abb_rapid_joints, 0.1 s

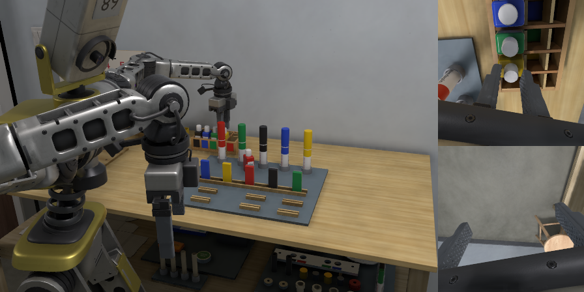R joints 9 110 12 120 118 -98 32, 301 -364 1127, 0 0 -100, 0 100 0, 110. L joints 66 89 -77 67 -86 81 123, 327 647 919, 0 0 -100, 56 83 0, 26. Torso joints 425. Base. Camera 423 -987 1524, -7 92 -38, 100 6 -4
T_ROB_R: MoveAbsJ [9.3,109.6,12.4,119.8,118.1,-98.3,32.4], vmax, fine, tool0;
T_ROB_R: g_MoveTo 110.0;
T_ROB_L: MoveAbsJ [66.3,89.4,-76.5,67.2,-86.3,80.6,123.5], vmax, fine, tool0;
T_ROB_L: g_MoveTo 25.8;
Set_torso [425.5];
Set_base [0.0,0.0,0.0];

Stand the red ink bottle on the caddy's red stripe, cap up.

T_ROB_L: MoveAbsJ [68.4,90.2,-73.8,68.7,-88.0,85.2,120.0], vmax, fine, tool0;
Set_base [-0.2,0.0,0.0];
